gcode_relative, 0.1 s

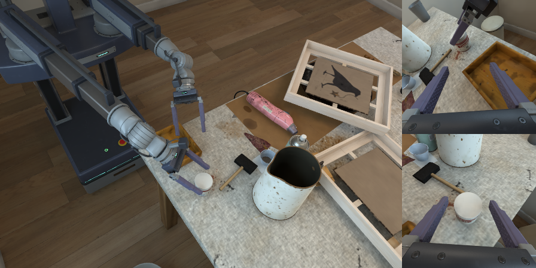R 855 95 75, 59 50 -63, 64 -77 0, 80. L 694 158 98, 77 -34 -54, -54 -79 -29, 80. Camera 1154 -192 873, -45 39 -81, 57 82 8

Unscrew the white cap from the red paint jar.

T1 G91 G1 X0.2 Y0.3 Z-1.1 A-0.4 B0.5 C0.0 S80.0
T2 G91 G1 X0.0 Y0.1 Z0.0
